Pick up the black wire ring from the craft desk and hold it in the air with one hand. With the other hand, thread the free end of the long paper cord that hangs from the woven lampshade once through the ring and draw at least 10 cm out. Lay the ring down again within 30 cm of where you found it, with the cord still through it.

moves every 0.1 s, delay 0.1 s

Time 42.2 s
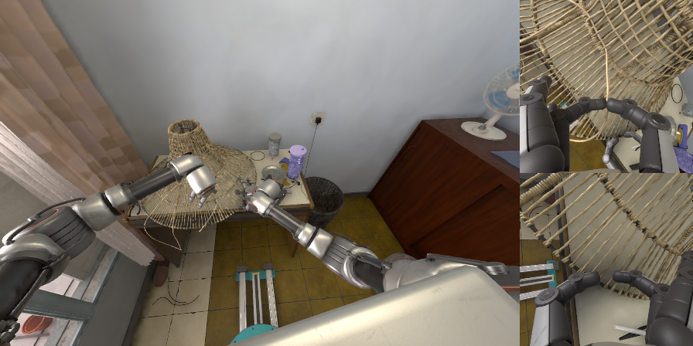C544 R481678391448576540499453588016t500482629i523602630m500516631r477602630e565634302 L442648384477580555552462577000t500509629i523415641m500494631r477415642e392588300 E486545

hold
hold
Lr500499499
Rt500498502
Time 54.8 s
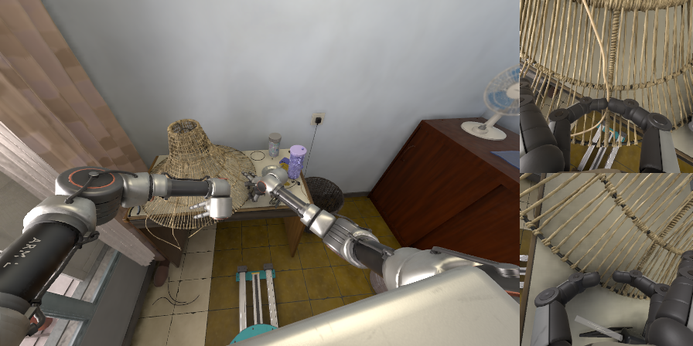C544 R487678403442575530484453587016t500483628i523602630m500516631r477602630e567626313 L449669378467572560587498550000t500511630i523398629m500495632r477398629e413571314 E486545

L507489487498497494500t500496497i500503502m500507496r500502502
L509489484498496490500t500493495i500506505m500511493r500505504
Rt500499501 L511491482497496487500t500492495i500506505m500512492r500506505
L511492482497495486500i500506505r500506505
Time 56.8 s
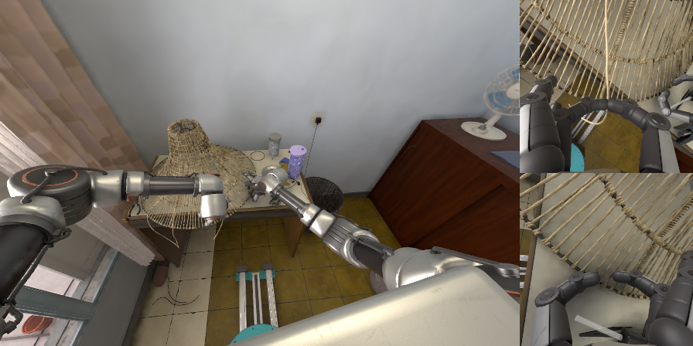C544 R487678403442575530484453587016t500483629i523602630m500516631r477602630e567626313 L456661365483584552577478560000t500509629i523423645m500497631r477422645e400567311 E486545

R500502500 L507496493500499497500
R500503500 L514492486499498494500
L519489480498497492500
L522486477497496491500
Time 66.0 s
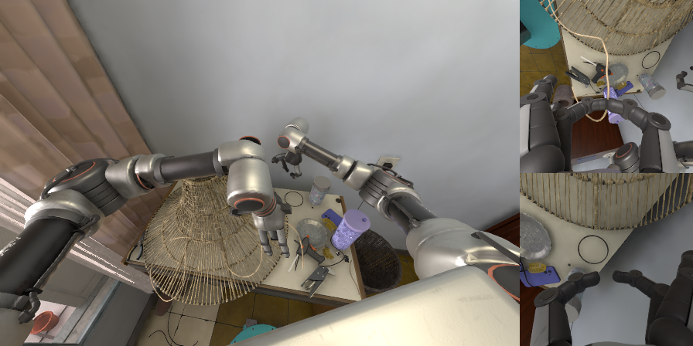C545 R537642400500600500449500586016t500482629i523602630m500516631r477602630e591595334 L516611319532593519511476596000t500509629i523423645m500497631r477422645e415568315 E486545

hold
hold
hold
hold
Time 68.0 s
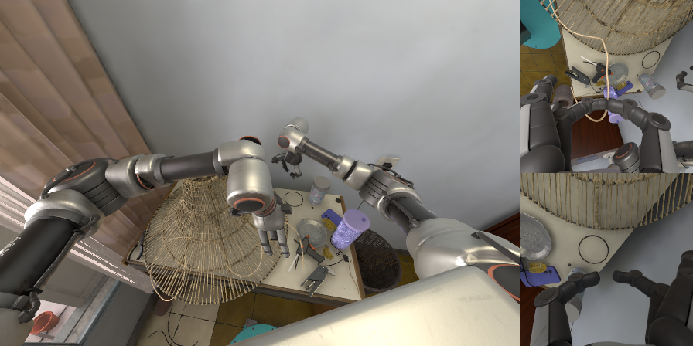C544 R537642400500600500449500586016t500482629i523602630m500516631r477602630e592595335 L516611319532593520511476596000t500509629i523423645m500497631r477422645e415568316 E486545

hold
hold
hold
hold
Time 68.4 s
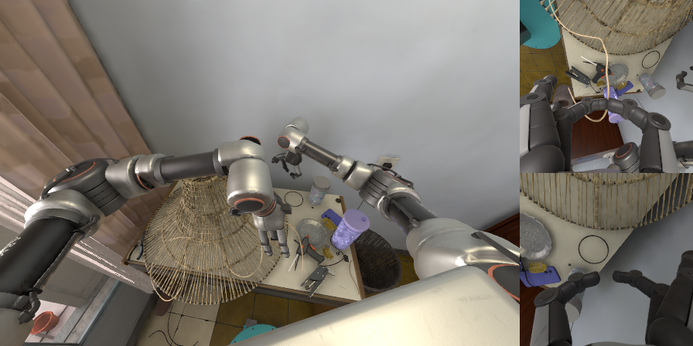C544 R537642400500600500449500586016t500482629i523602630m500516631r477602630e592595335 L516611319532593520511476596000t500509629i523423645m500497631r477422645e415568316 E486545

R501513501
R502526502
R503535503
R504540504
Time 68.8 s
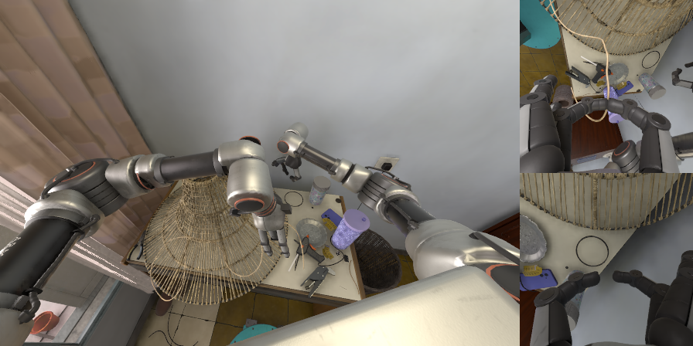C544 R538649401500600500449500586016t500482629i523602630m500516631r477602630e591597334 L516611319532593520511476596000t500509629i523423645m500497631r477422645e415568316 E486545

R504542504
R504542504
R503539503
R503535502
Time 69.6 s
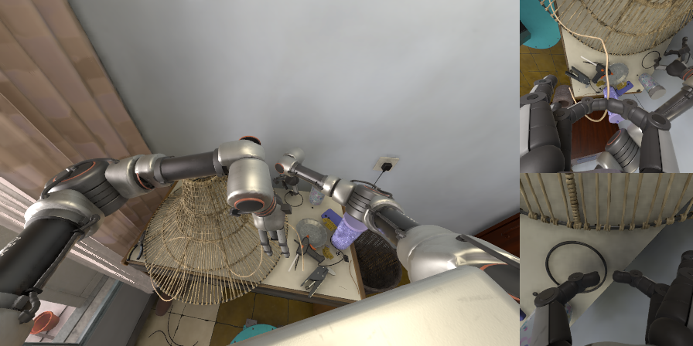C544 R541679403500600499449500586016t500482629i523602630m500516631r477602630e583606331 L516611319532593520511476596000t500509629i523423645m500497631r477422645e415568316 E486545

R500500500
hold
hold
R501503501
R501506501
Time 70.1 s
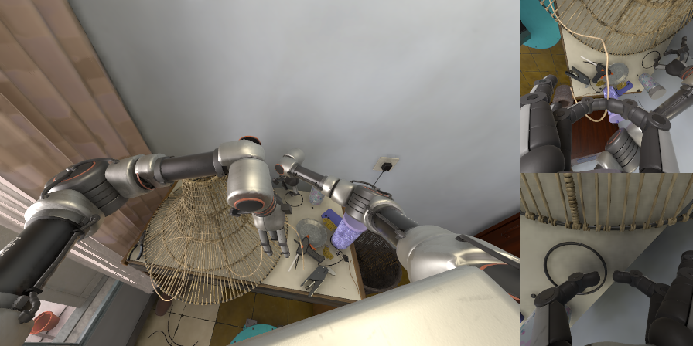C544 R541679404500600500449500586016t500482629i523602630m500516631r477602630e583606331 L516611319532593520511476596000t500509629i523423645m500497631r477422645e415568316 E486545

R500508500
R500508500
R500505500
hold
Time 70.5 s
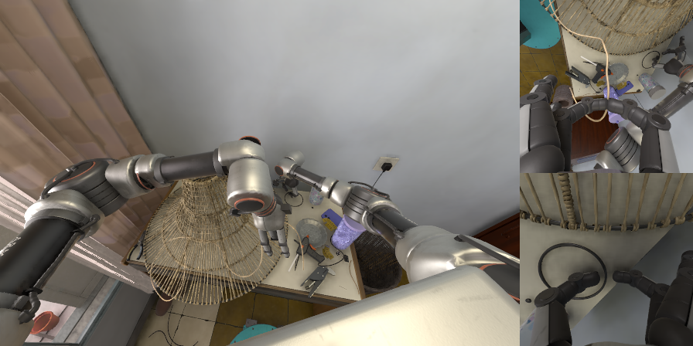C544 R541683404500600500449500586016t500482629i523602630m500516631r477602630e581607330 L516611319532593520511476596000t500509629i523423645m500497631r477422645e415568316 E486545

hold
R500501500t500505500m500495500
hold
hold
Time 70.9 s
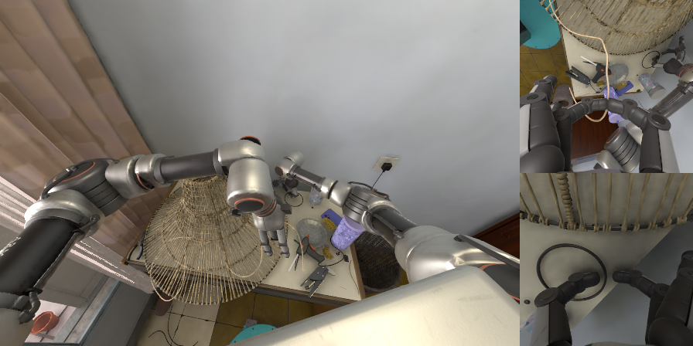C544 R541683404500600500449500586015t500483629i523602630m500515630r477602630e581607330 L516611319532593520511476596000t500509629i523423645m500497631r477422645e415568316 E486545

R500502500t500504500m500495500
Rm500496500
R500501500t500503501m500496501
Rt500503501m500496501
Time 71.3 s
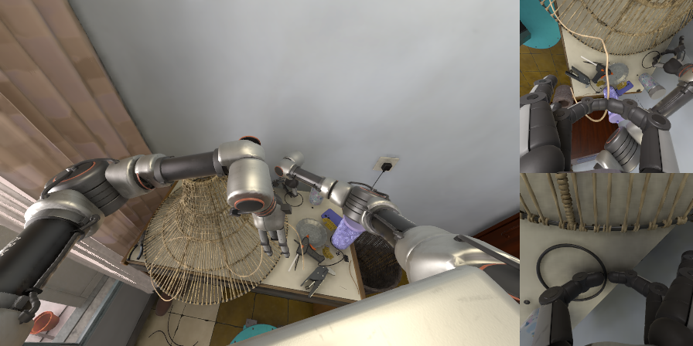C544 R541683404500600500449500586005t500487628i523602630m500510630r477602630e581607330 L516611319532593520511476596000t500509629i523423645m500497631r477422645e415568316 E486545

Rt500504500m500496500
Rt500504500m500497500
R500502500t500502498m500495497
Ri500498502r500498502
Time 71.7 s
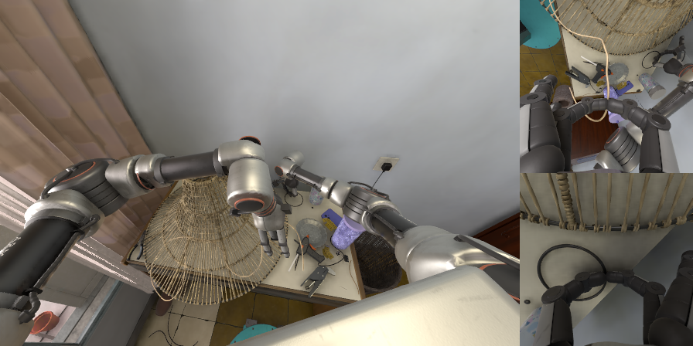C544 R541683404500600500449500586000t500490629i523602630m500506631r477602630e581607330 L516611319532593520511476596000t500509629i523423645m500497631r477422645e415568316 E486545

Rt500503498i500496503m500493497r500496503
Ri500496504m500493497r500496504
hold
Rt500505497i500496503m500492495r500496503
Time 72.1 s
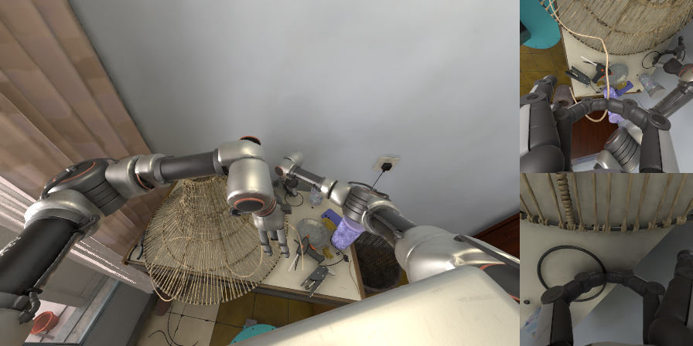C544 R541683404500600500449500586000t500490629i523599632m500506630r477599632e581607330 L516611319532593520511476596000t500509629i523423645m500497631r477422645e415568316 E486545

R500499500i500498502m500491495r500498502
R500496500
R501491500t500506496i500498501m500490494r500498501
R501488499t500507496i500499500m500489494r500499500
R501490498
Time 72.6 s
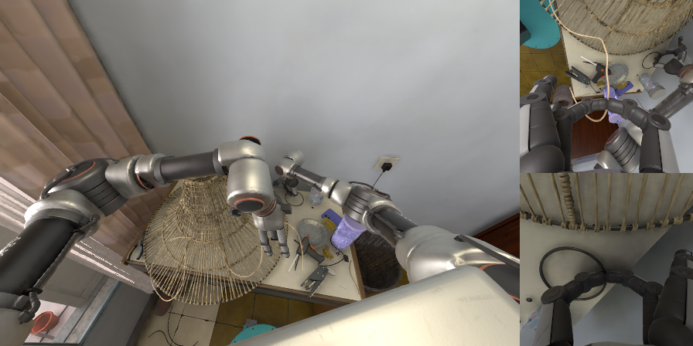C544 R541681404500600500449500586000t500490629i523596635m500506630r477596635e582606330 L516611319532593520511476596000t500509629i523423645m500497631r477422645e415568315 E486545

R501495499t500508495i500497502m500488492r500497502
hold
Rt500509494i500496503m500487491r500496503
Ri500497502m500486490r500497502
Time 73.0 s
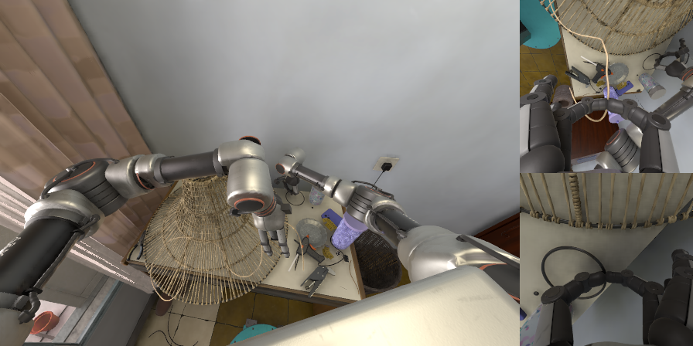C544 R541678403500600500449500586000t500490629i523593636m500505631r477593636e584606330 L516611319532593520511476596000t500509629i523423645m500497631r477422645e415568316 E486545

R500492499 L499499502
R500478496t500510493i500497502m500485489r500497502 L497497506500499500500
R501465493t500511493m500484489 L496496510500498500500
R502456490499502500500t500511492i500497502m500483488r500497502 L496496512
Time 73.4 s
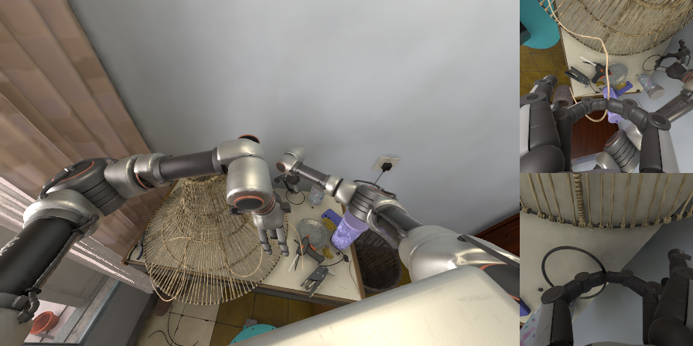C544 R541674403500600500449500586000t500490629i523590638m500505631r477590638e586605330 L515610320532593520510476596000t500509629i523423645m500497631r477422645e415567315 E486545

R501456488499506501500 L495495513500498501500
R499463485499511502500t500512491i500498501m500482486r500498501 L494494513
R498472483498515503500 L494494515501498500500
R497479483498517503500t500513491i500498501m500480485r500498501 L494493517501497500500
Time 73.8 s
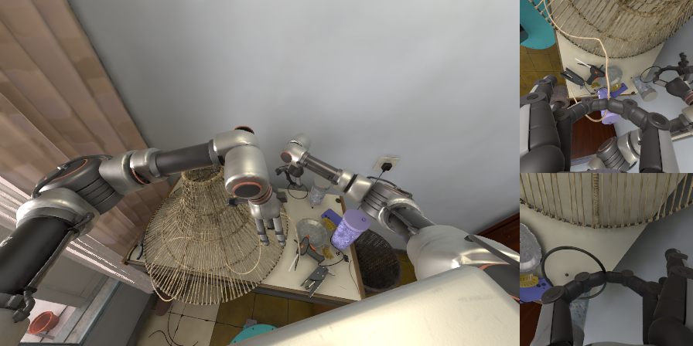C544 R541656397498600500457499590000t500490629i523588640m500505631r477588640e594602329 L513608326530593520508476597000t500509629i523423645m500497631r477422645e413566315 E486545

R496483484498517503500e510501495 L493493517500497501500
R497485485498517503500t500514490i500498501m500479484r500498501 L493494517500497501500
R497485485499517503500 L493494517501497500500
R497485485499517503500t500515489i500497501m500478482r500497501e509501494 L493493517501497500500
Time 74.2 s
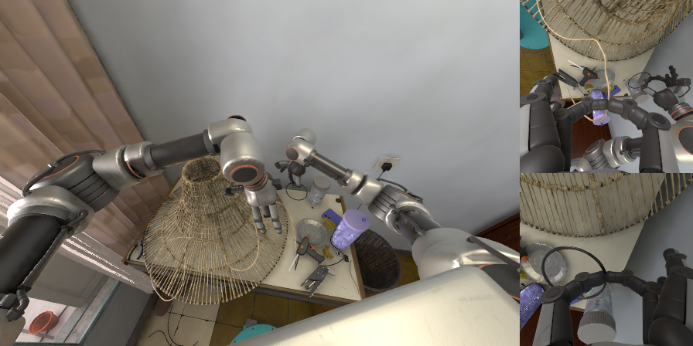C544 R540647390494600500482499598000t500490629i523586641m500505631r477586641e599603326 L510605333529593522504476597000t500509629i523423645m500497631r477422645e412564315 E486545

R497486485498517503500e512495497 L493492517
R498488486498516503500i500498501m500477481r500498501e512495497 L493493517500498501500
R500492486497516502500e509500495 L493494518500497501500
R501494487496517502500t500516488i500498501m500476480r500498501e509500495 L494493518501497501500
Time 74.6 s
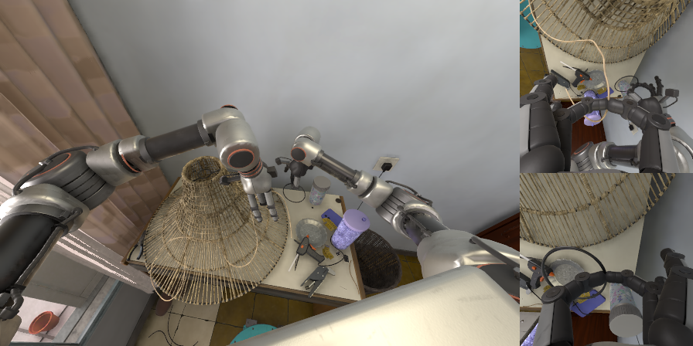C544 R538641384489599501507500600000t500490629i523583642m500506631r477583642e604603324 L507602341528593524501475597000t500509629i523423645m500497631r477422645e410562315 E486545

R501496488496517503500t500516487i500498502m500475479r500498502e512496496 L494493517501497500500
R502497488496516503500e513495495 L493493517500497500500
R502499488496516502500t500517486i500498501m500474477r500498501e510499493 L493493517500498501500
R503501488496516502500 L494494517501498501500
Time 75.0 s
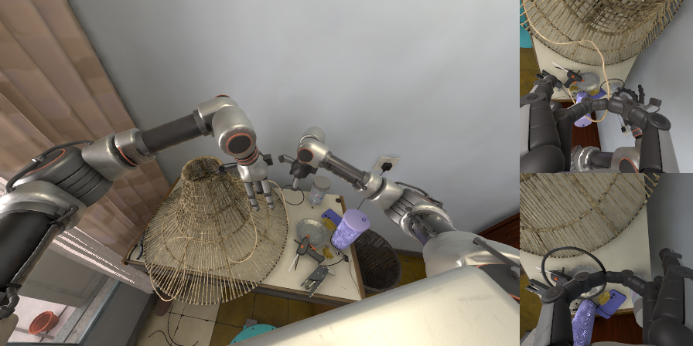C544 R539639378485599498532506594000t500490629i523582644m500506631r477582644e609601322 L504599349526593525497475597000t500509629i523423645m500497631r477422645e410559315 E486545

R503502489496516502500 L495495518501497500500
R503501489495516502500t500518486i500498501m500473476r500498501 L497496519
R504502489495516502500 L499497519500498500500
R504502489495516502500 L501499518
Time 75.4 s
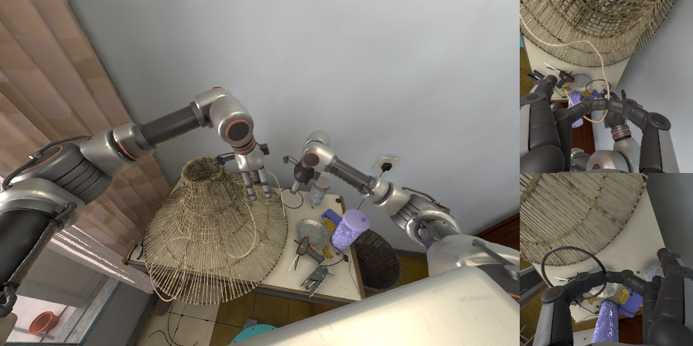C544 R540640373482598496555513583000t500490629i523579644m500506631r477579644e612603318 L502597357525593526494474596000t500509629i523423645m500497631r477422645e410558315 E486545

R504502489495516502500 L503501517
R504502489496516502500 L504502516
R504502489496516502500 L505502514
R504503488495516502500 L505503512
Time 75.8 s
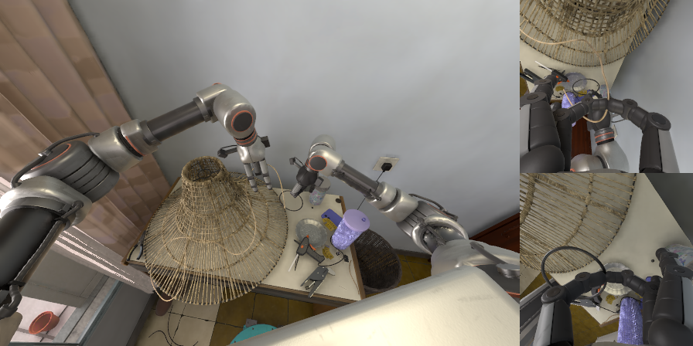C544 R541641368478597495571520568000t500491629i523578645m500506631r477578645e615605313 L503597364524593526493475596000t500509629i523423645m500497631r477422645e414557316 E486545

R504502489496516502500 L504503511
R503502490496514502500 L504502510
R503502492496512502500 L504502509
R502501493497510501500 L503502509
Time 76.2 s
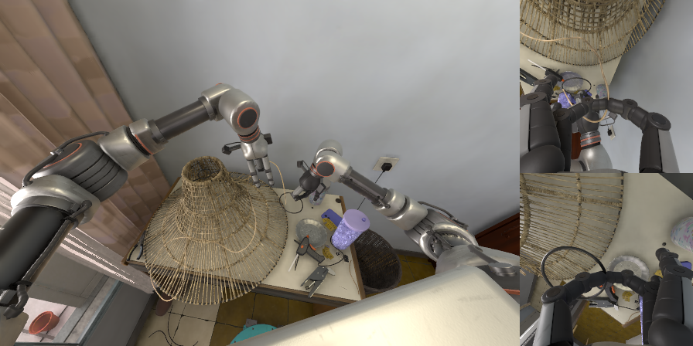C544 R543642363473596495585526545000t500491629i523578645m500506631r477578645e619607308 L505598370524593526493475596000t500509629i523423645m500497631r477422645e418558317 E486545

R501501495498507501500 L502501506
hold
hold
L500500500
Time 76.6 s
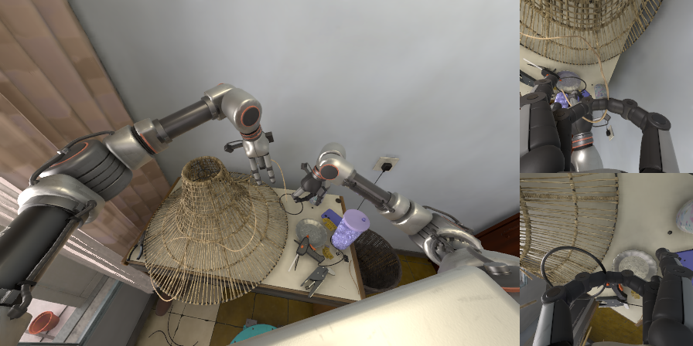C544 R544642361471596495589529535000t500491629i523578645m500506631r477578645e620608306 L506598372524593527493474596000t500509629i523423645m500497631r477422645e420558318 E486545

hold
hold
L500500500
hold
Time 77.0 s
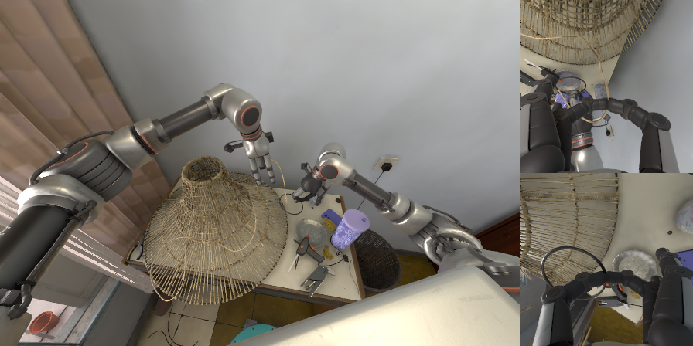C544 R544642361471596495589529535000t500491629i523578645m500506631r477578645e620608306 L506598372524593527493474596000t500509629i523423645m500497631r477422645e420558318 E486545

hold
hold
hold
hold
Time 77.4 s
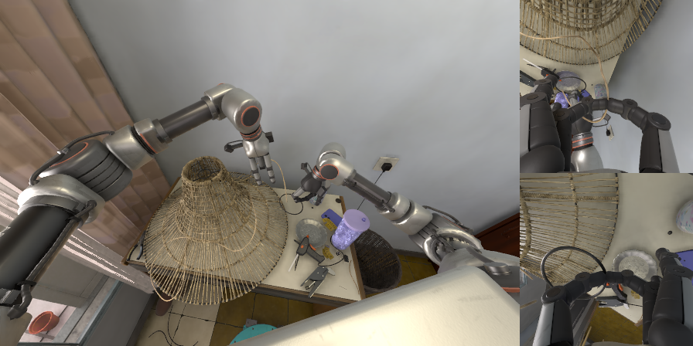C544 R544642361471596495589529535000t500491629i523578645m500506631r477578645e620608306 L506598372524593527493474596000t500509629i523423645m500497631r477422645e420558318 E486545

hold
hold
R501499500 L501506507
L502512513
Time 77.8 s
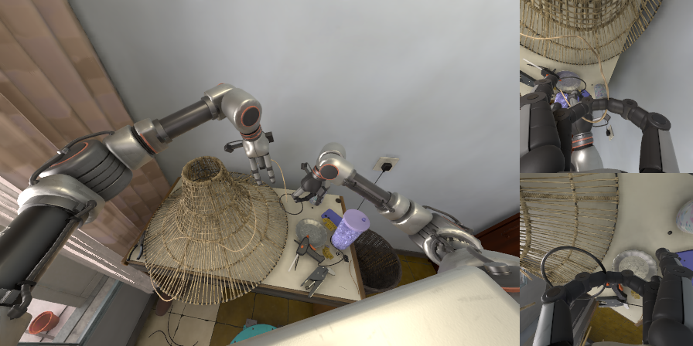C544 R544642361471596495589529535000t500491629i523578645m500506631r477578645e620608306 L506598372524593527493474596000t500509629i523423645m500497631r477422645e420558318 E486545

R501499501 L503517516
R501498502 L504520514
R502497502 L505522503
R502497502 L506523493
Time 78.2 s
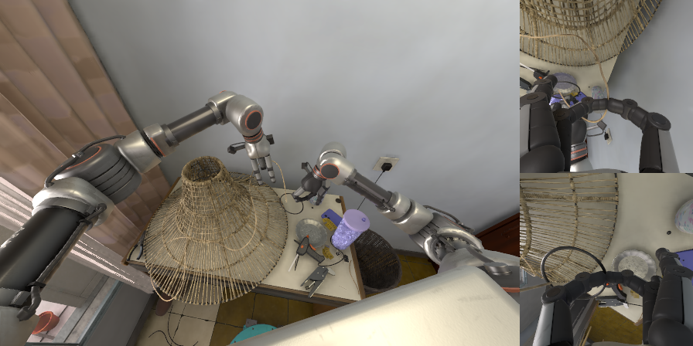C544 R544642361471596495589529535000t500491629i523578645m500506631r477578645e620607306 L507604378524593526493475596000t500509629i523423645m500497631r477422645e424561318 E486545

R502496502 L506522488
R502496502 L506521486
R502496502 L506521486
R502496502 L507521486
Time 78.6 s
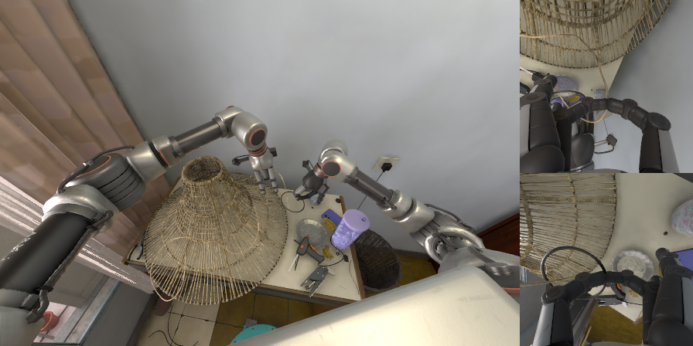C544 R545640362471596495589529535000t500491629i523578645m500506631r477578645e621607307 L510615374524593527493474596000t500509629i523423645m500497631r477422645e424566318 E486545

R502497502 L508520486
R502497502 L509519484
R502497502 L510517483
R502498501 L510514484
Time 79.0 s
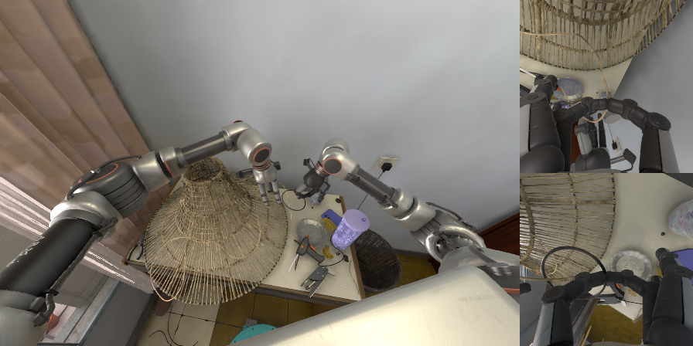C544 R546638363471596495589529535000t500491629i523578645m500506631r477578645e621606307 L513624367524593527493474596000t500509629i523423645m500497631r477422645e424571317 E486545

R501498501 L508511487
L506509490
L504505494
R500500500
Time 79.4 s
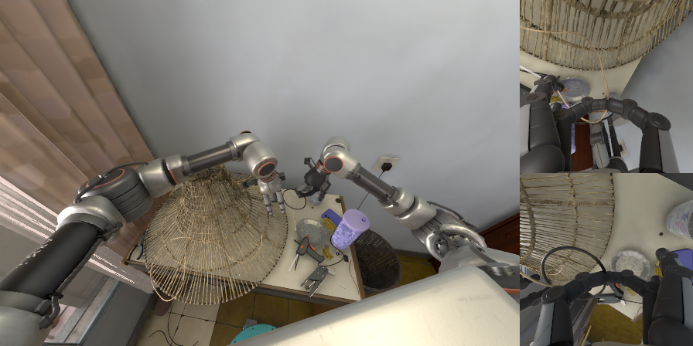C544 R546638364471596495589529535000t500491629i523578645m500506631r477578645e621605308 L516629362524593527493474596000t500509629i523423645m500497631r477422645e425574316 E486545

hold
hold
hold
hold
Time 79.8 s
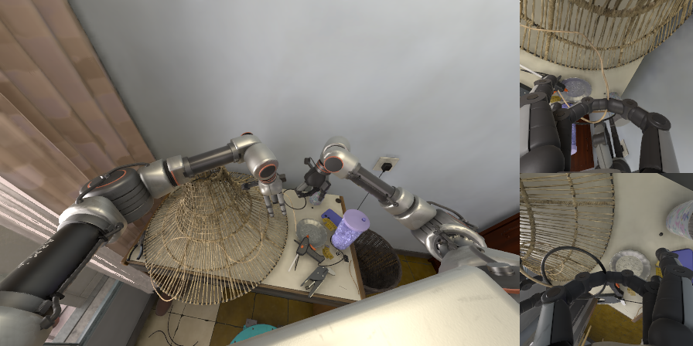C544 R546638364471596495589529535000t500491629i523578645m500506631r477578645e621605307 L517630361524593527493474596000t500509629i523423645m500497631r477422645e425574316 E486545

hold
hold
hold
hold
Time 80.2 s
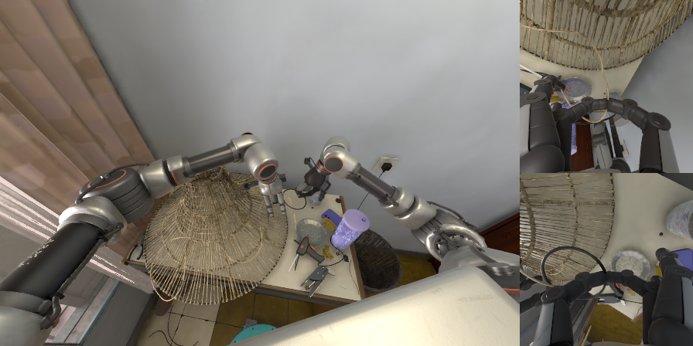C544 R546638364471596495589529535000t500491629i523578645m500506631r477578645e621605307 L517630361524593527493474596000t500509629i523423645m500497631r477422645e426574316 E486545

hold
hold
hold
hold
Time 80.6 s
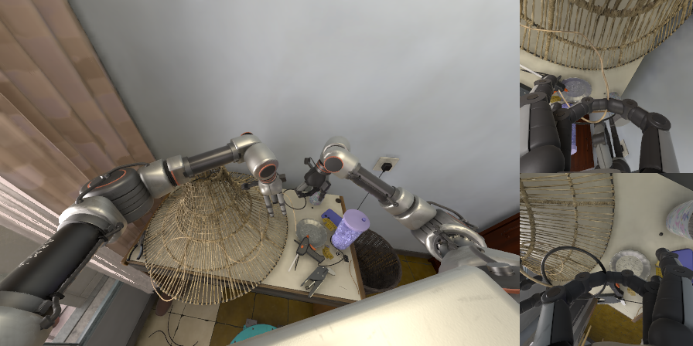C544 R547638364471596495589529535000t500491629i523578645m500506631r477578645e621605307 L517630361524593527493474596000t500509629i523423645m500497631r477422645e426574316 E486545

hold
hold
hold
hold
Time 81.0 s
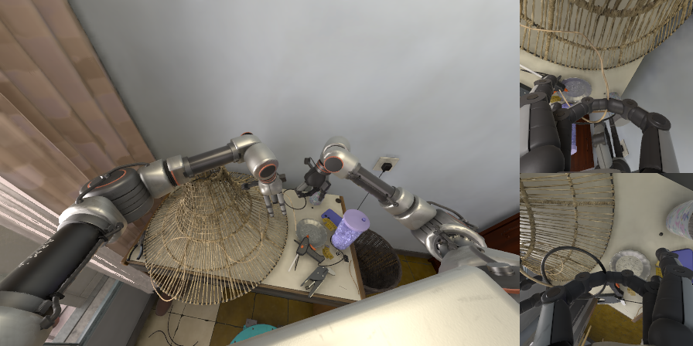C544 R547638364471596495589529535000t500491629i523578645m500506631r477578645e621605307 L517630361524593527493474596000t500509629i523423645m500497631r477422645e426574316 E486545

hold
Lt500494496i500499500m500510493
Lt500498497i500492496m500503496r500493496
Lt500506499i500483491m500492499r500484491
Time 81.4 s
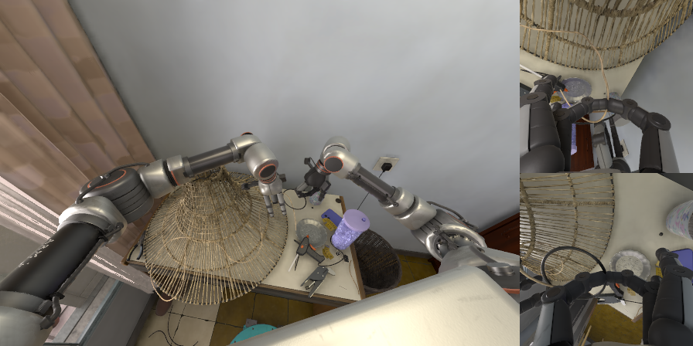C544 R546638364471596495589529535000t500491629i523578645m500506631r477578645e621605307 L517630361524593527493474596000t500509629i523422645m500497631r477422645e426574316 E486545

Lt500511501i500484491m500485500r500482489
Lt500512501i500487491m500484501r500484489
Li500492494r500488491
Lt500504500m500495500
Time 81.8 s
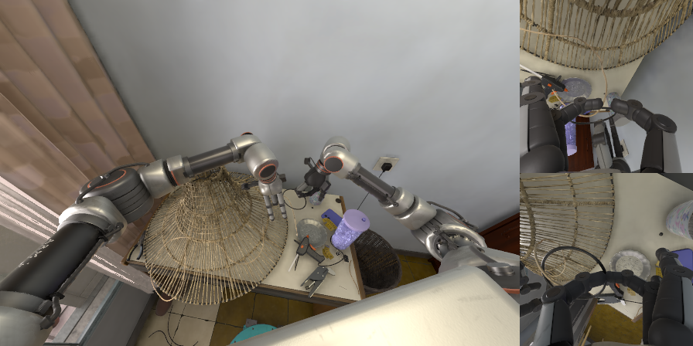C544 R546638364471596495589529535000t500491629i523578645m500506631r477578645e621605307 L517630361524593527493474596014t500517629i523405636m500485630r477405635e426574316 E486545

Li500495496m500499500
Li500496497
Li500496496
hold
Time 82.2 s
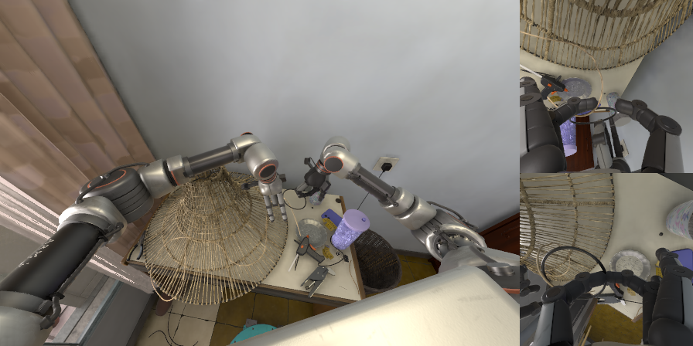C544 R546638364471596495589529535000t500491629i523578645m500506631r477578645e621605307 L517630361524593527493474596023t500521629i523401632m500481631r477397629e426574316 E486545

Li500496496
Li500498498
hold
L500497498
L498485493
L499475487501501501500i500497498
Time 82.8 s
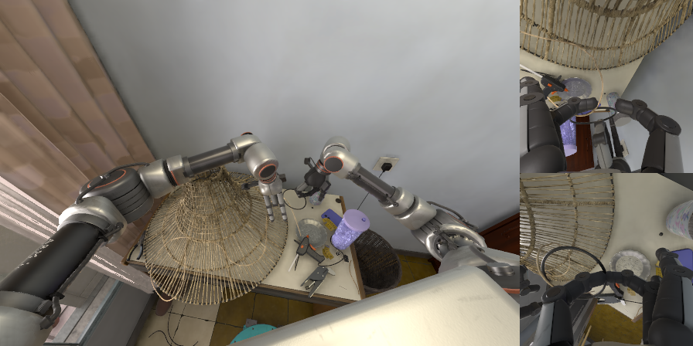C544 R546638364471596495589529535000t500491629i523578645m500506631r477578645e621605307 L517630361524593527493474596023t500521629i523402633m500481631r477397629e425574316 E486545

L505477480505506502500i500495496
L511484476508511503500i500496496
L515492476509513504500i500497497
L516498479509514504500i500498498
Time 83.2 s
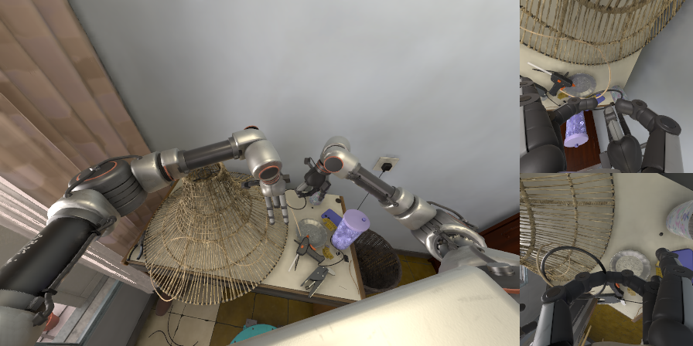C544 R547638364471596495589529535000t500491629i523578645m500506631r477578645e621605308 L519620353524592531502467595023t500521629i523399631m500481631r477397629e424569317 E486545

L517502481509514504500i500497498
L517502481510514503500
L516503481510513503500i500497497
L516503482509513504500
